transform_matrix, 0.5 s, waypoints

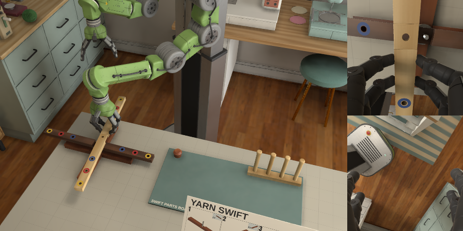R 336 -188 1065, 5 4 -100, 84 -54 2, 126, tips 18 -74 147, 18 74 147, -18 74 147, -18 -74 147. L 524 119 962, 0 1 -100, 57 -82 -1, 23, tips 19 20 146, 18 -20 146, -18 -20 146, -18 20 146. Base. Camera 968 1012 1991, -47 -52 -71, -74 68 -1
right matrix: 0.538 0.841 0.045 0.336 0.841 -0.540 0.036 -0.188 0.055 0.019 -0.998 1.065; gripper: 0.126; thumb: 0.018 -0.074 0.147; index: 0.018 0.074 0.147; middle: -0.018 0.074 0.147; ring: -0.018 -0.074 0.147
left matrix: 0.821 0.572 0.002 0.524 0.571 -0.821 0.014 0.119 0.010 -0.011 -1.000 0.962; gripper: 0.023; thumb: 0.019 0.020 0.146; index: 0.018 -0.020 0.146; middle: -0.018 -0.020 0.146; ring: -0.018 0.020 0.146
base: 0.000 0.000 0.000

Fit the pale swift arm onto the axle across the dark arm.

right matrix: 0.539 0.841 0.044 0.336 0.841 -0.540 0.036 -0.188 0.054 0.018 -0.998 1.065
left matrix: 0.872 0.490 0.012 0.538 0.490 -0.872 0.006 0.092 0.013 0.001 -1.000 0.939; gripper: 0.009; thumb: 0.019 -0.003 0.135; index: 0.018 0.014 0.128; middle: -0.018 0.014 0.128; ring: -0.018 -0.014 0.128
